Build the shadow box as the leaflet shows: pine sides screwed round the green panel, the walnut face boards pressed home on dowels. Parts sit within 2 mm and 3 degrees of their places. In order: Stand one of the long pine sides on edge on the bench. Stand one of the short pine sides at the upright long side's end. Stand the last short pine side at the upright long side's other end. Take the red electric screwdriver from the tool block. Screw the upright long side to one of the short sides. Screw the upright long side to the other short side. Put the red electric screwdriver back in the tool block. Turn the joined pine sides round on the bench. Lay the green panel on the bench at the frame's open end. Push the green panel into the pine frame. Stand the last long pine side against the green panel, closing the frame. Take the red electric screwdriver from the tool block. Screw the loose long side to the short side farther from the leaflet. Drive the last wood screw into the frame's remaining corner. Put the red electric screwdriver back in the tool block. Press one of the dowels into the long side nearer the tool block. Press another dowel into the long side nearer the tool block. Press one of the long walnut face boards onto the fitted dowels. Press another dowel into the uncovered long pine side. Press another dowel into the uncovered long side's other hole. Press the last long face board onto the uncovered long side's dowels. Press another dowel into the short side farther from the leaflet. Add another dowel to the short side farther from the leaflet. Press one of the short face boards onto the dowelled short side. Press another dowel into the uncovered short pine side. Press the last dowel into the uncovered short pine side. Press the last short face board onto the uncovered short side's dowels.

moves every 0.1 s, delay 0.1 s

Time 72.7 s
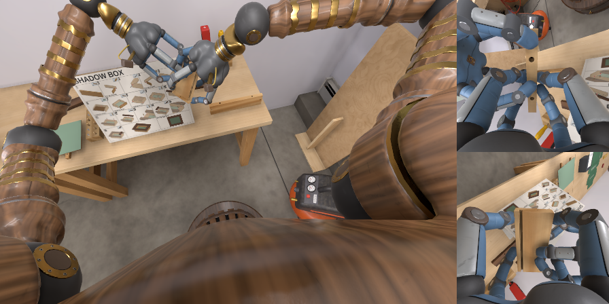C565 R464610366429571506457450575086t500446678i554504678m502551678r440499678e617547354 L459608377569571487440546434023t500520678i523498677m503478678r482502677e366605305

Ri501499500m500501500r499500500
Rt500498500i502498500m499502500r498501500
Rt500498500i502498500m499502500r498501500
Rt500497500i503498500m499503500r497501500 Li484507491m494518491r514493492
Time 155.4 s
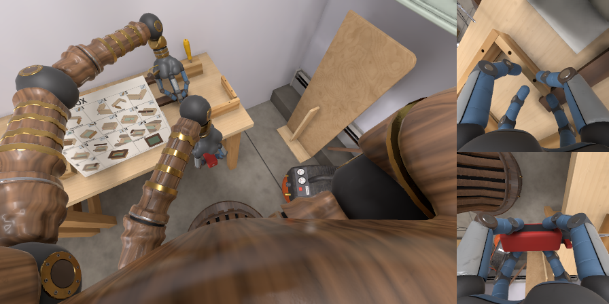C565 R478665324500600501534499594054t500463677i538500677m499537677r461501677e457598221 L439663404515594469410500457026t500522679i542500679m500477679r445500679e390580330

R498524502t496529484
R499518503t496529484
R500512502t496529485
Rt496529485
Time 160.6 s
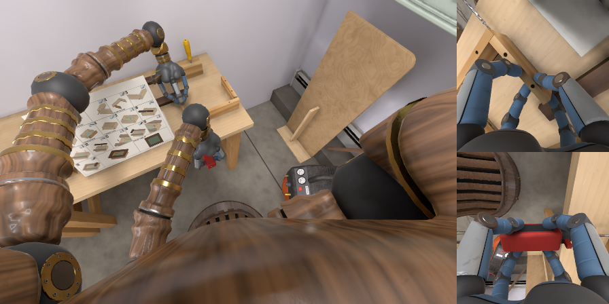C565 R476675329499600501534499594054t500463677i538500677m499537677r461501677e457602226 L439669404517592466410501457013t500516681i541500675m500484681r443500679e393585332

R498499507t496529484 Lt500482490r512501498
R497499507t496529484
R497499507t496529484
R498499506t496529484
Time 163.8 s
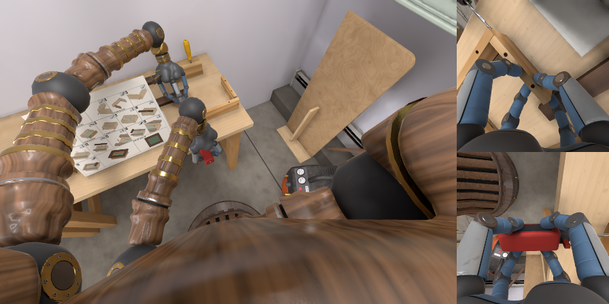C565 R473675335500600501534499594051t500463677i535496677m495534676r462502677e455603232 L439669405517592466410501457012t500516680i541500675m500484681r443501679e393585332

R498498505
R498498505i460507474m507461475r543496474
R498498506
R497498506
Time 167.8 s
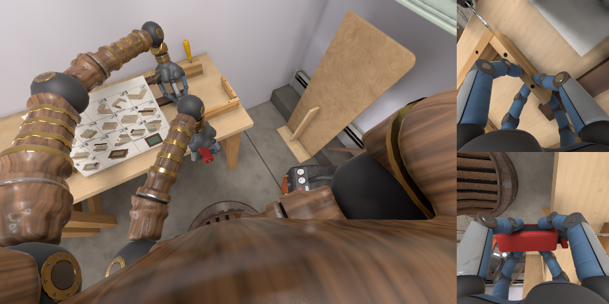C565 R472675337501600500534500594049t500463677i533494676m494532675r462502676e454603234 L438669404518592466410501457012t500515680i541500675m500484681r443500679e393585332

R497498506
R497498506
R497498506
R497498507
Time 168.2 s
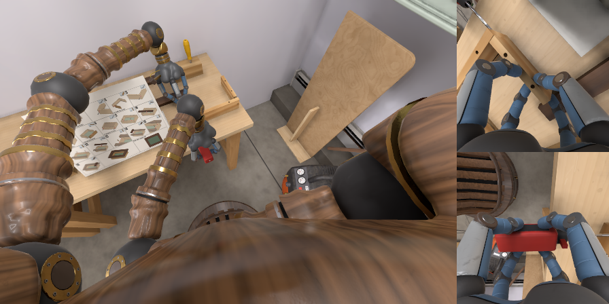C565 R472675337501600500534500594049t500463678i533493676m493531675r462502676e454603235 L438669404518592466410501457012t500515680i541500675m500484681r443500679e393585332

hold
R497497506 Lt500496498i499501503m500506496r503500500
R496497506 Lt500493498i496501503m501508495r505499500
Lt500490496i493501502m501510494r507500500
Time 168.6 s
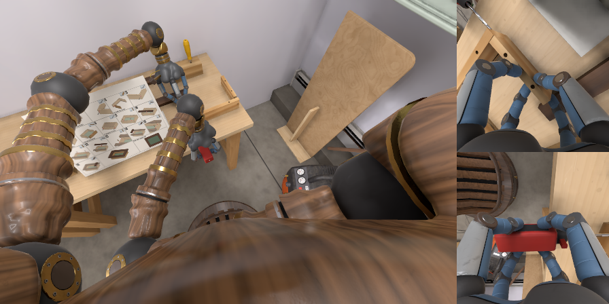C565 R472675338501600500534500594048t500463678i532493676m493531675r462502676e454603235 L438669404517592466410501457014t500516680i541499675m500483681r443500679e393585332

R497498507 Lt500487495i491502502m501515492r509500499
Lt500486493i491503502m501519490r511501499
Lt500485491i491505502m502519490r513502498
R496497507
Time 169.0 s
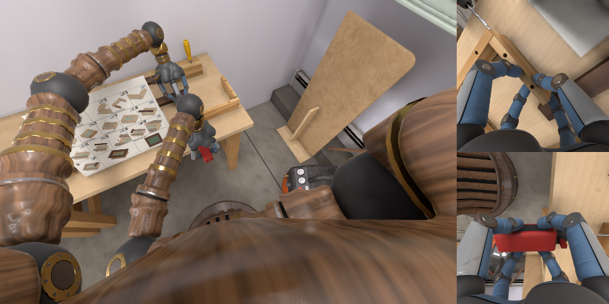C565 R472675338501600500534500594048t500463678i532492676m492530674r462502676e454603236 L438669404517593466410501457013t500514681i541499675m500482681r443499680e393585332

hold
hold
hold
R497497507
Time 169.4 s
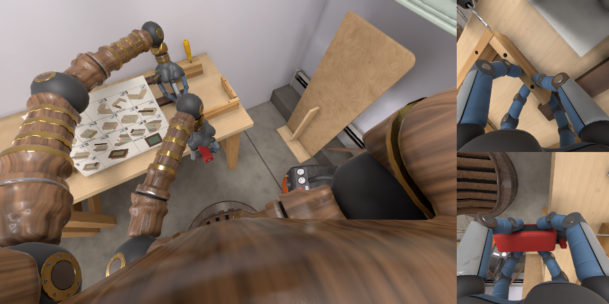C565 R471675338501600500534500594048t500463678i531492676m492530674r462503676e454603236 L438669404517592466410501456013t500514680i541499675m500482681r443499680e393585332

hold
R496498507i463508475m508464477
hold
hold
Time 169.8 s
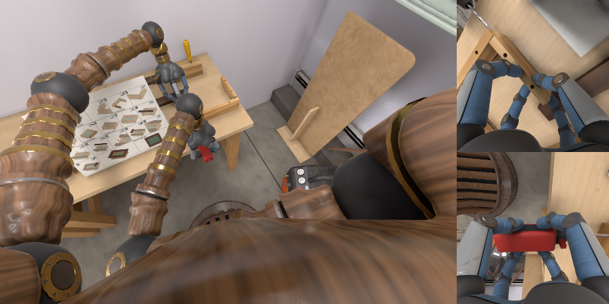C565 R471675339501600500534500594047t500463678i531492676m492530674r463503676e454603236 L438669405517592466410501456013t500514680i541499675m500482681r443499680e393585332

R497497507 Lt500497498i500502504m500508497r503501499
Lt500495497i496503503m500513494r505502498
Lt500493495i493504502m500517491r507502497
R496497507 Lt500490494i491504502m501519490r510502497
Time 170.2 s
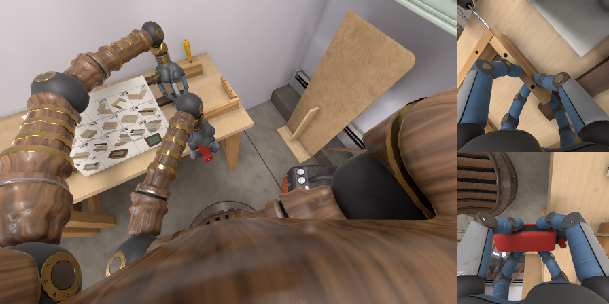C565 R471675339501600500534499594047t500463678i531491676m492530674r463503676e454603236 L438669404517592466410501457013t500516680i541500675m499483681r442500679e393585332

Lt500487492m502519489r512502497
Lt500484491i491504502r515501497
hold
hold
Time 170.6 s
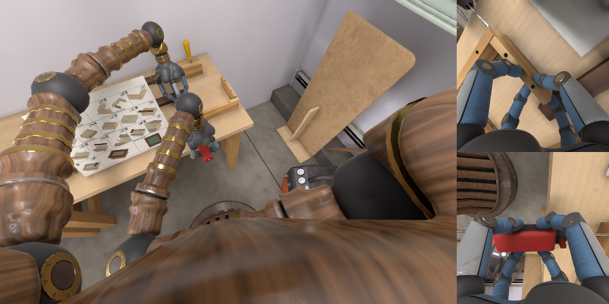C565 R471675339501600500534499594047t500463678i531491676m491529674r463503676e454603237 L438669404518592466410501457013t500515680i541500675m499484681r443501678e393585332

hold
hold
hold
hold
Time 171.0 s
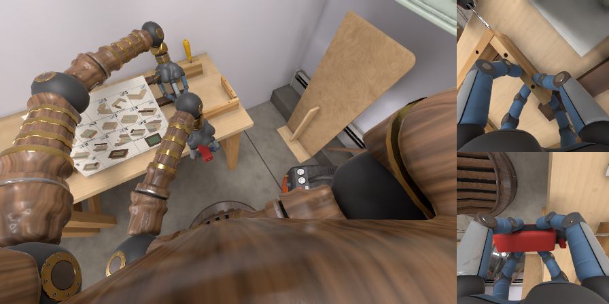C565 R471675339501600500535499594047t500463678i531491676m491529674r463503676e454603237 L438669404518592466410501456013t500515680i541500675m499484681r443500678e393585332

hold
hold
hold
hold
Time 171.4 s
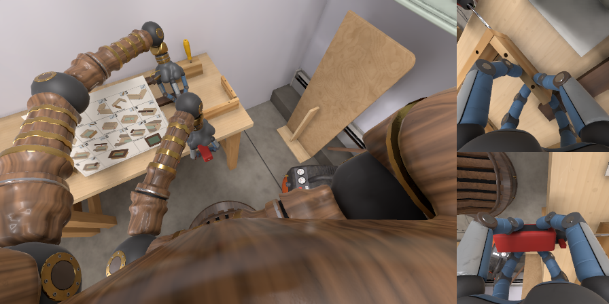C565 R471675339501600500535499594047t500463678i531491676m491529674r463503676e454603236 L438669404518592466410501456013t500515680i541500675m499484681r443500678e393585332

hold
hold
hold
hold
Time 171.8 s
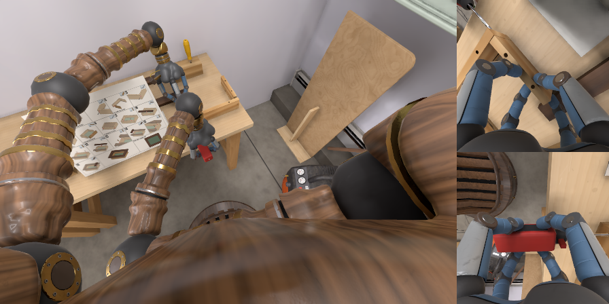C565 R471675339501600500535499594047t500463678i531491676m491529674r463504676e454603236 L438669404518592466410501456013t500515680i541500675m499484681r443500678e393585332

hold
hold
R497498506
hold
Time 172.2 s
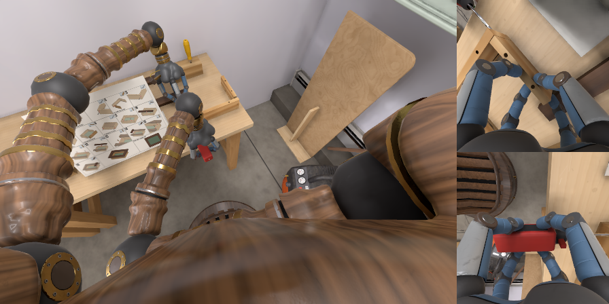C565 R471675339501600500535499594047t500463678i531491676m491529674r463504676e454603236 L438669404518592466410501456013t500515680i541500675m499484681r443500678e393585332

R496497506
R496497507
hold
hold
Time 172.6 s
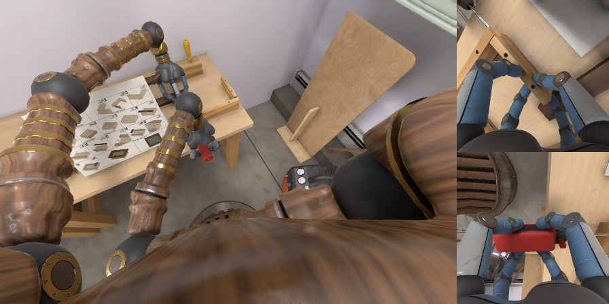C565 R471675340502600500535499594047t500463678i531491676m491529674r463503676e454603237 L438669404518592466410501456013t500515680i540500675m499484681r443500678e393585332

hold
hold
hold
hold
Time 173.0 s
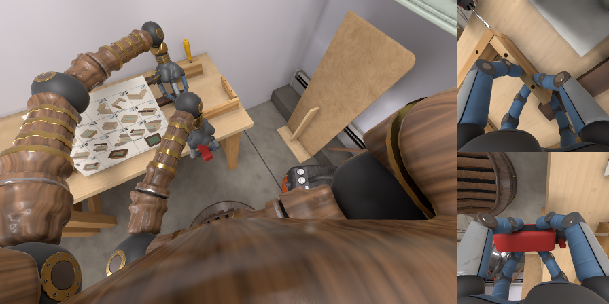C565 R471675340502600500535499594047t500463678i531491676m491529674r464504676e454603237 L438669404518592466410501456013t500515680i541500675m499484681r443500678e393585332

R496497506
R496497507
hold
hold
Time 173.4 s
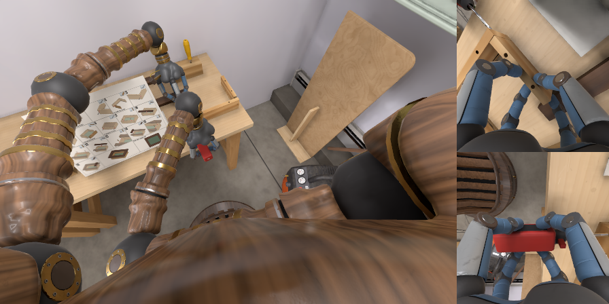C565 R471675340502600500535499594046t500463678i531491676m491529674r464504676e454603237 L438669404518592466410501456013t500515680i540500675m499484681r443500678e393585332

hold
hold
hold
hold
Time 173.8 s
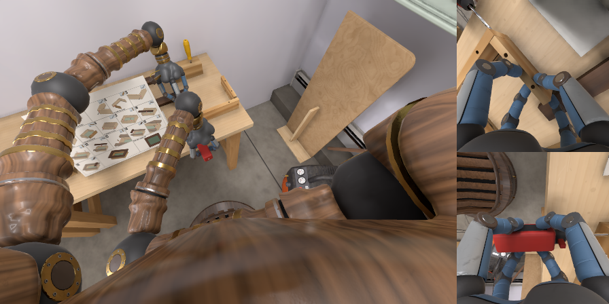C565 R470675340502600500535499594046t500463678i531491676m491529674r464504676e454603237 L438669404518592466410501456013t500515680i540500675m499484681r443500678e393585332

hold
hold
hold
hold
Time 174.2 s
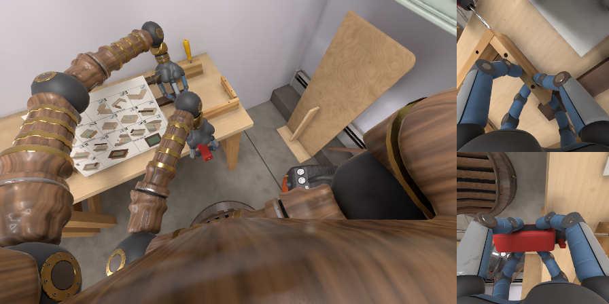C565 R470675340502600500535499594046t500463678i531491676m491529674r464504676e454603237 L438669404518592466410501456013t500515680i540500675m499484681r443500678e393585332

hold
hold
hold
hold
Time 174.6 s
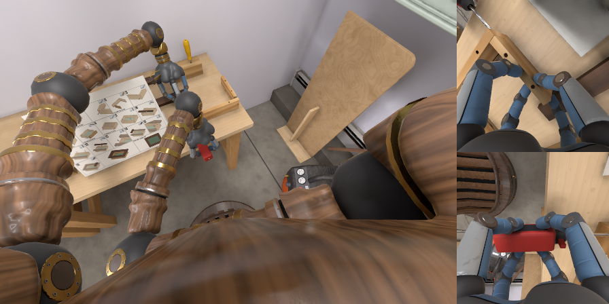C565 R470675340502600500535499594046t500463678i531491676m491529674r464504676e454603237 L438669404518592466410501456013t500515680i540500675m499484681r443500678e393585332

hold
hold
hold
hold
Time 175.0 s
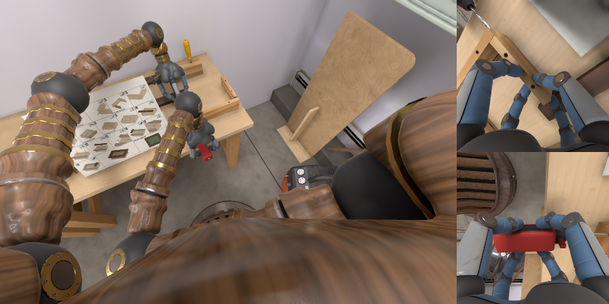C565 R470675340502600500535499594046t500463678i531491676m491529674r464504676e454603237 L438669404518592466410501456013t500515680i540500675m499484681r443500678e393585332

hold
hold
R496498506
hold
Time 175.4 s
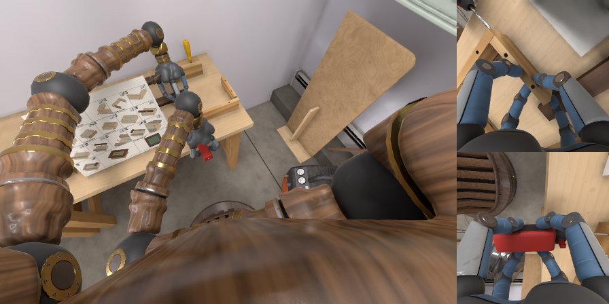C565 R470675340502600500535499594046t500463678i530491676m491529674r464504676e454603237 L438669404518592466410501456013t500515680i540500675m499484681r443500678e393585332

hold
R496497507
hold
hold
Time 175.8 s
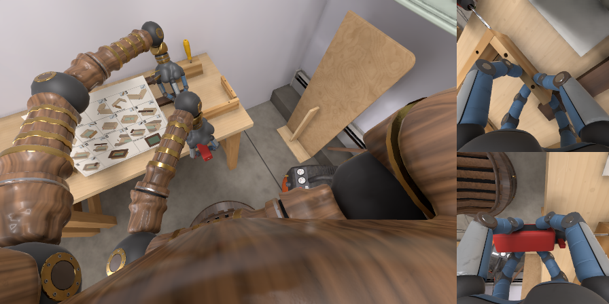C565 R470675341502600500534499594046t500462678i530490675m490528673r465505675e454603238 L438669405518592466410501456013t500515680i540500675m499484681r443500678e393585332

R497498506
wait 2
R496497507 L501518494
hold
Lt500497499i501500504m501505498r503500501
Lt500494498i498500503m501508496r505499501
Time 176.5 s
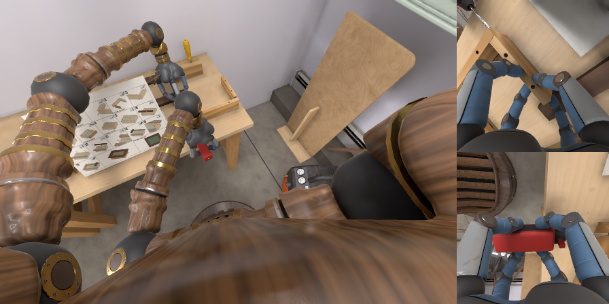C565 R470675341502600500534499594046t500462678i530490675m490528673r465505675e454603238 L438669405517592466410501456013t500515680i540500675m499483681r443500678e393585332

Lt500491498i495501503m502512494r508499501
Lt500488496i492501502m503517491r512499500
Lt500486494i491502502m504519490r515500499
Lt500485491i491504502m505519490r517501497
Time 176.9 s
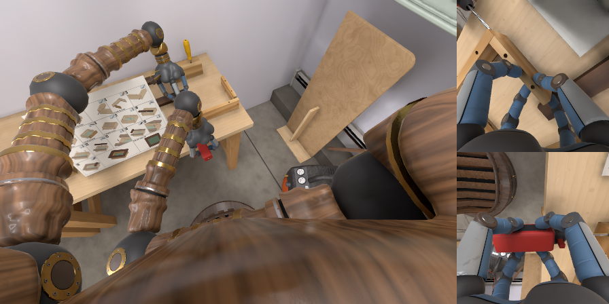C565 R470675341502600500534499594046t500462678i530490675m490528673r465505675e454603238 L438669405517593467410501457013t500514681i540499675m499482681r442499681e392585332

Lt500484489i491505502r518502496
hold
hold
Lt500512499i500502504m500493501r504501498
Li497502503m500491501r505502497
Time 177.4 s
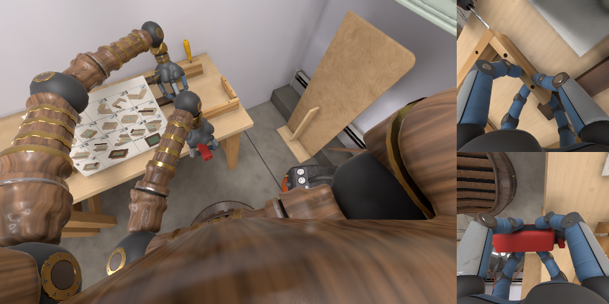C565 R470675341502600500534499594046t500462678i530490675m490528673r465505675e454603238 L438669405517593466410501456013t500514680i540499675m500483681r443499680e392585332

Lt500512499i495503503r506502497
Lt500512500i492503502r511502496
Lt500505501i491504502m500501500r515501497
Lt500501502i491504502r517501498
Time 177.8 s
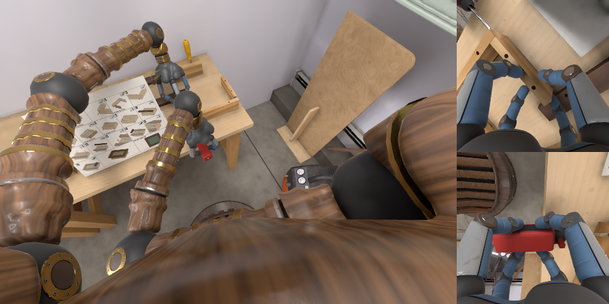C565 R470675341502600500534499594046t500462678i530490675m490528673r465505675e453603238 L438669404517593466410501457038t500531679i539500674m500474682r440500678e392585332

hold
hold
hold
hold
R498498503
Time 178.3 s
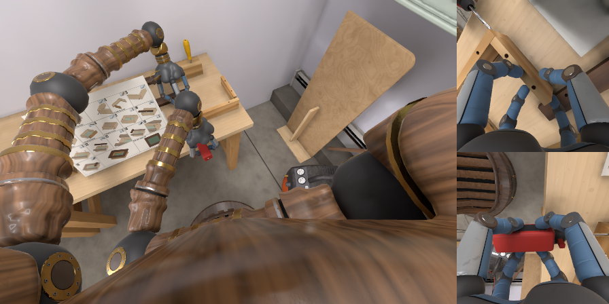C565 R470675341502600500534499594046t500462678i530490675m490528673r465505675e453603238 L438669404517593466410501457034t500530680i539500674m500476682r441501679e392585332

R499498501
R501498498 L500519497
R502498495 L499518498
R504498492 L500514499e495502496
